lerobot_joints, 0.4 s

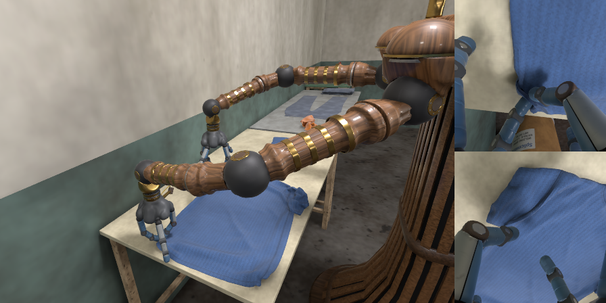R joints 12 90 -105 69 96 -76 -118, 788 22 948, 0 0 -100, -100 10 0, 56, tips 0 -38 179, 146 0 158, 0 38 179, -146 0 158. L joints 45 74 -96 60 79 -77 66, 815 442 828, 0 0 -100, -65 -76 0, 0, tips 0 10 175, 116 0 176, 0 -9 173, -115 0 177. Torso joints 363. Base. Camera 219 1002 1492, 42 -82 -39, -90 -43 -6
{"right_j1.pos": 11.8, "right_j2.pos": 90.2, "right_j3.pos": -105.2, "right_j4.pos": 69.2, "right_j5.pos": 95.6, "right_j6.pos": -75.6, "right_j7.pos": -117.7, "right_grip.pos": 29, "right_thumb_x.pos": 0.0, "right_thumb_y.pos": -38.0, "right_thumb_z.pos": 178.7, "right_index_x.pos": 145.6, "right_index_y.pos": -0.1, "right_index_z.pos": 157.7, "right_middle_x.pos": -0.4, "right_middle_y.pos": 37.7, "right_middle_z.pos": 178.8, "right_ring_x.pos": -145.5, "right_ring_y.pos": -0.1, "right_ring_z.pos": 157.9, "left_j1.pos": 45.1, "left_j2.pos": 74.2, "left_j3.pos": -95.7, "left_j4.pos": 59.7, "left_j5.pos": 78.6, "left_j6.pos": -77.0, "left_j7.pos": 66.3, "left_grip.pos": 0, "left_thumb_x.pos": 0.0, "left_thumb_y.pos": 10.4, "left_thumb_z.pos": 174.9, "left_index_x.pos": 116.0, "left_index_y.pos": 0.0, "left_index_z.pos": 176.5, "left_middle_x.pos": 0.1, "left_middle_y.pos": -9.0, "left_middle_z.pos": 173.4, "left_ring_x.pos": -115.1, "left_ring_y.pos": 0.1, "left_ring_z.pos": 176.9, "t1.pos": 363.2, "forward.pos": 0.0, "left.pos": 0.0, "turn_left.pos": 0.0}

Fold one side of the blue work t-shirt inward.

{"right_j1.pos": 12.0, "right_j2.pos": 90.6, "right_j3.pos": -104.9, "right_j4.pos": 69.5, "right_j5.pos": 95.8, "right_j6.pos": -76.0, "right_j7.pos": -117.7, "right_grip.pos": 29, "right_thumb_x.pos": 0.0, "right_thumb_y.pos": -38.1, "right_thumb_z.pos": 178.7, "right_index_x.pos": 145.9, "right_index_y.pos": -0.1, "right_index_z.pos": 157.4, "right_middle_x.pos": -0.3, "right_middle_y.pos": 37.8, "right_middle_z.pos": 178.7, "right_ring_x.pos": -145.8, "right_ring_y.pos": -0.1, "right_ring_z.pos": 157.6, "left_j1.pos": 46.4, "left_j2.pos": 76.9, "left_j3.pos": -94.4, "left_j4.pos": 63.1, "left_j5.pos": 80.0, "left_j6.pos": -80.1, "left_j7.pos": 67.7, "left_grip.pos": 0, "left_thumb_x.pos": 0.0, "left_thumb_y.pos": -7.3, "left_thumb_z.pos": 162.7, "left_index_x.pos": 115.9, "left_index_y.pos": 0.0, "left_index_z.pos": 176.2, "left_middle_x.pos": -0.1, "left_middle_y.pos": 14.9, "left_middle_z.pos": 155.1, "left_ring_x.pos": -116.0, "left_ring_y.pos": 0.0, "left_ring_z.pos": 176.9, "t1.pos": 319.7, "forward.pos": 0.0, "left.pos": 0.0, "turn_left.pos": 0.0}
